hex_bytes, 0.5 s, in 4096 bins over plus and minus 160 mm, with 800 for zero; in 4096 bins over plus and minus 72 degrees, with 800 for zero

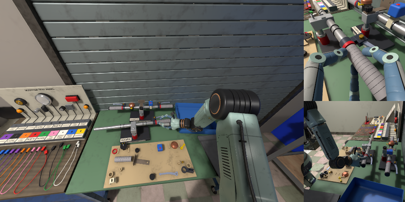R 69 619 491, -85 37 36, 51 49 71, 35, tips 0 -24 147, 23 13 147, -22 13 147. Base. Camera 740, 0 64 77, 100 0 0

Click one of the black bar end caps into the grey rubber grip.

8098027FE7FB7F880CEE78008F07536B57416F09477396EF800800800
